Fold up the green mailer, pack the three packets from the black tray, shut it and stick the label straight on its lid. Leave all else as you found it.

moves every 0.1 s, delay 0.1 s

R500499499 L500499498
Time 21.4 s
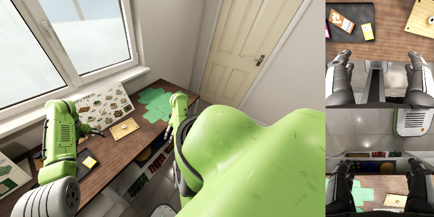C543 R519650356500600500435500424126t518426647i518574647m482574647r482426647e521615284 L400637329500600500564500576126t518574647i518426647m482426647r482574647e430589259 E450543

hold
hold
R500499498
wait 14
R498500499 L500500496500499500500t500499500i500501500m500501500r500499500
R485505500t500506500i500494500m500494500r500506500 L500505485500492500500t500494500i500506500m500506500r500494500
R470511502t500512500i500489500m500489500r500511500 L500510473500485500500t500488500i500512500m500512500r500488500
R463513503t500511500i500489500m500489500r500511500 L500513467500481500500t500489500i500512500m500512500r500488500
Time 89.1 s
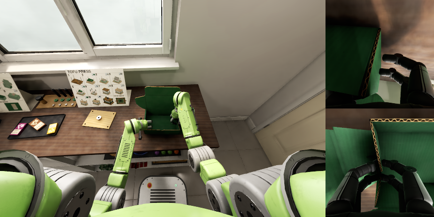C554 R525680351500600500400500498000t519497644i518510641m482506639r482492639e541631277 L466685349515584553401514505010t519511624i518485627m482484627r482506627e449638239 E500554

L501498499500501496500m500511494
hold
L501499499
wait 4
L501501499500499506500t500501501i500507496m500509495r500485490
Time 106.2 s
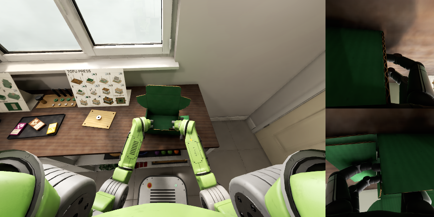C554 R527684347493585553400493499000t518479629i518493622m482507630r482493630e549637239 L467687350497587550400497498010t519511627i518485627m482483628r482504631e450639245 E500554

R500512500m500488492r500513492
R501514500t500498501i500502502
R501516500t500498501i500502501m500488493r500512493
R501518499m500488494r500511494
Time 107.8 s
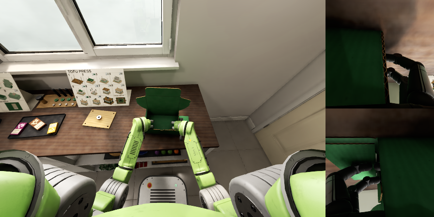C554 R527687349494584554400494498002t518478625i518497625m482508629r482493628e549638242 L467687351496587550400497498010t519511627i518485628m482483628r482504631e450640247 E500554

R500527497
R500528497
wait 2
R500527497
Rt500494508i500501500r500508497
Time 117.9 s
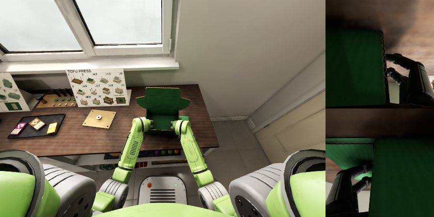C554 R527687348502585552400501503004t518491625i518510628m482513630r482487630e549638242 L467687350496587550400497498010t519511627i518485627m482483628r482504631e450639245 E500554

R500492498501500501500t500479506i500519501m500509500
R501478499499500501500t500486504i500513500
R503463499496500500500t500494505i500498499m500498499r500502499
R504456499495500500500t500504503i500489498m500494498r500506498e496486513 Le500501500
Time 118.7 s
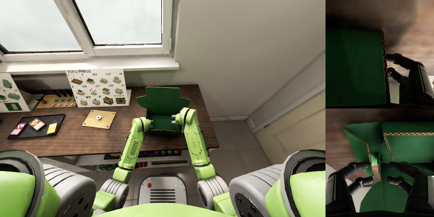C554 R531667347501590543400499503035t518471633i518522628m482521628r482479628e547632248 L467687350497587550400497498010t519511627i518485627m482483628r482504631e450640245 E500554

R539486499484499503500
R540489499483500503500t500500499
R540489499483500503500
R540490498484499503500i500501500r500499500
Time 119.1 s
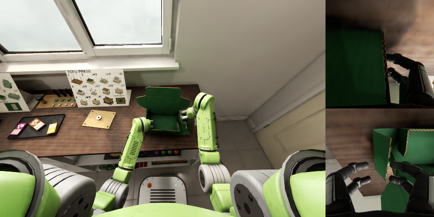C554 R546660346496598521400495503043t518470631i518529631m482529631r482471631e548625260 L467687350497587550400497498010t519511627i518485627m482483628r482504631e450640245 E500554

R537491498485499503500
R523494498490500502500
hold
hold
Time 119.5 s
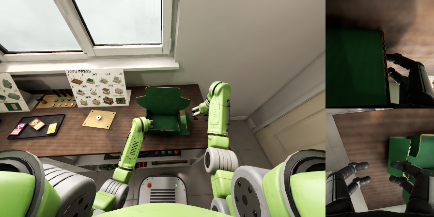C554 R560656345491600501401490503043t518470631i518530631m482529631r482470631e553615271 L467687350497587550400497498010t519511627i518485627m482483628r482504631e449640244 E500554

R499499499
hold
hold
hold
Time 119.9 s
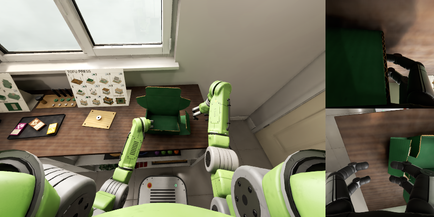C554 R560656345491600500400491503044t518470631i518530631m482529631r482470631e553615271 L467687350496587550400497498010t519511627i518485627m482483628r482504631e450640244 E500554

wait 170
R499500499
R497501499500500502500t500496503i500506504m500506504r500494504
R494502499500500504500t500492508i500511511m500512511r500489511
R493502499499501505500t500485515i500515515m500516515r500485515
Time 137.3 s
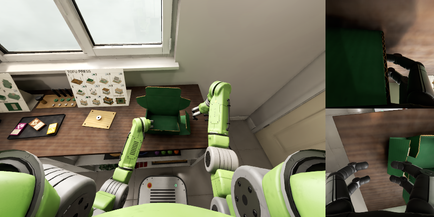C554 R560657345489599500401489503048t518468633i518532633m482532633r482468633e553615271 L467687350497587550400497498010t519511627i518485627m482483628r482504631e450640244 E500554

R492502499499501505500t500483512i500513510m500514510r500487510
R493502500499500505500t500482507i500517506m500517505r500483506
R493502500500500505500t500483502i500518502m500517502r500482502
R492502499500501505500t500481500i500520501m500519501r500480501
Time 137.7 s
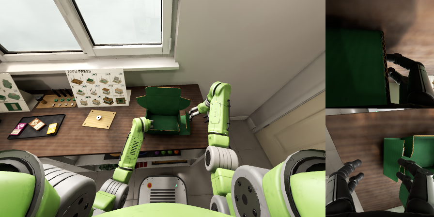C554 R556658345482598499402482504089t518448647i518552646m482552646r482448646e553616272 L467687350497587550400497498010t519511627i518485627m482483628r482504631e449640244 E500554

R492502499500501506500t500486499i500514500m500514500r500486500
R493502499499501506500t500491500
R493503499499500505500
R492503500499500505500t501500500
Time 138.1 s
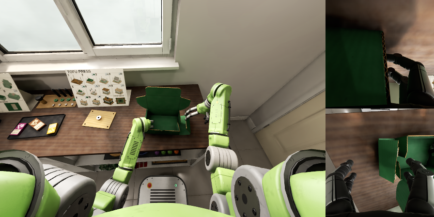C554 R552659345473596498404473506124t518430647i518570647m482570647r482430647e554617272 L467687350497587550400497498010t519511627i518485627m482483628r482504631e449640244 E500554

R492502500500501505500
R493502499500501505500t500501500
R493502499499501505500
R493503499499500506500
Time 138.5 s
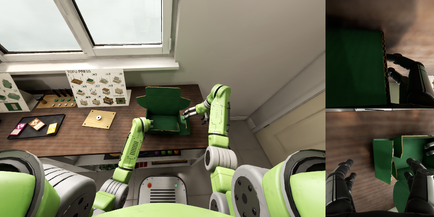C554 R550661345467594498406467507123t519431647i518570647m482570647r482430647e554618273 L467687350497587550400497498010t519511627i518485627m482483628r482504631e449640244 E500554

R493503499500500506500
R493503499500501505500
R492502500500501505500
R492502500499500505500
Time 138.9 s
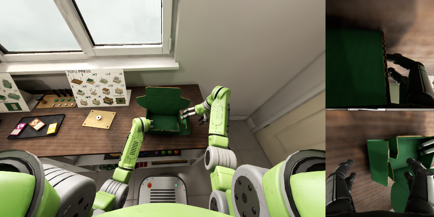C554 R546662345459591497409460508123t518431647i518570647m482570647r482430647e555620273 L467687350497587550400497498010t519511627i518485627m482483628r482504631e449640244 E500554

R492503499499500505500
R491510499e499505499
R490517500e497507497
R489520500
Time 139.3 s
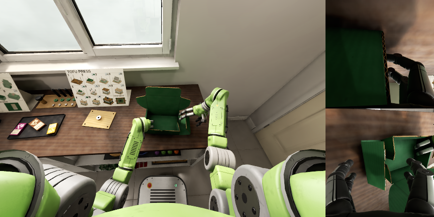C554 R543665345455589497411455508123t518431647i518570647m482570647r482430647e555621273 L467687350497587550400497498010t519511627i518485627m482483628r482504631e449640244 E500554

R489520500
R489520500
R489519499
R486514500
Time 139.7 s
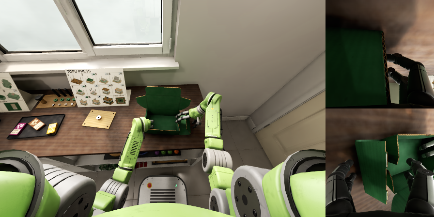C554 R538674345455589496411455509123t518431647i518570647m482570647r482430647e553625272 L467687350496587550400497498010t519511627i518485627m482483628r482504631e450640244 E500554

R482507500
R481496500
R484487500
R486481500
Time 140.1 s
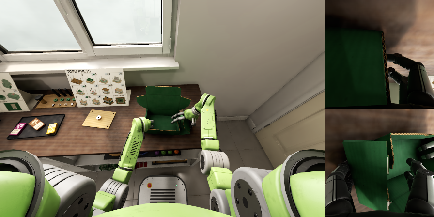C554 R530674346455589497411455509124t518430647i518570647m482570647r482430647e551627272 L467687350496587550400497498010t519511627i518485627m482483628r482504631e449640244 E500554

R486480500
R485481500
R484484500
R489490500
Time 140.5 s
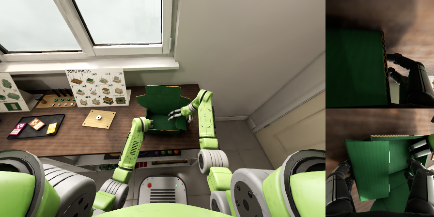C554 R525667346455589497411455509124t518430647i518570647m482570647r482430647e550625272 L467687350496587550400497498010t519511627i518485627m482483628r482504631e450640244 E500554

Rt501501500
hold
hold
hold
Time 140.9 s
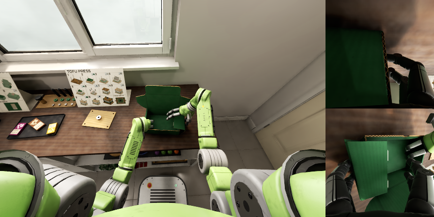C554 R523666346455589497411455509124t519430646i518570647m482570647r482430647e549625273 L467687350497587550400497498010t519511627i518485627m482483628r482504631e450640244 E500554

hold
Ri500496500m500495500r500504500
Rt499501500i500490500m500490500r500510500
R499499499i500488500m500488500r500508500
Ri500489500m500489500r500498500
Ri500489500m500489500
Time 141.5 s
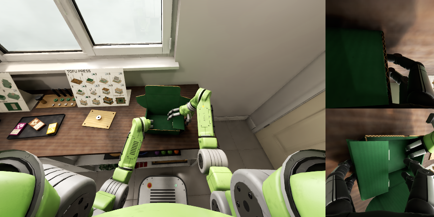C554 R523666346455589497411455509114t518431647i518561647m482561647r482436646e549625273 L467687350497587550400497498010t519511627i518485627m482483628r482504631e450640244 E500554

Rt500499500i500488500m500488500
Ri500489499m500488498
Ri500488494m500488493
Ri500488488m500488487
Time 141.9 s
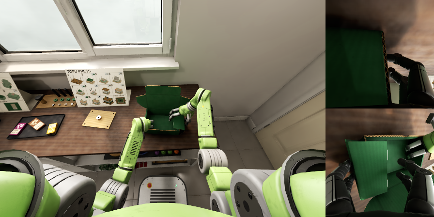C554 R523666346455589497411455509102t518430646i518547647m482547646r482431646e549625273 L467687350496587550400497498010t519511627i518485627m482483628r482504631e450640244 E500554

Ri500487485m500488486
Rt500508501i500496497m500496498r500503501
Rt500513501i500499506m500499506r500510502
Rt500516502i500497508m500496507r500517504
